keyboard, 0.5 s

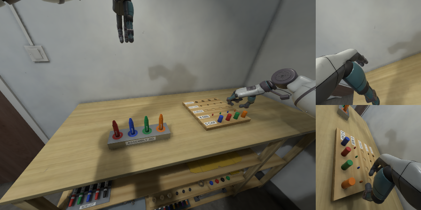R 516 366 596, 3 96 28, -91 -8 40, 16, tips 24 33 133, 26 83 135, 9 54 93. L -136 -13 555, 0 100 0, 41 0 -91, 119, tips 22 14 152, 30 -130 154, 6 -130 154. Base. Camera 1263, 0 52 86, 100 0 0

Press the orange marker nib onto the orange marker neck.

R> a1 f10 s4 x8 thumb 1 5 0 index 0 -5 0
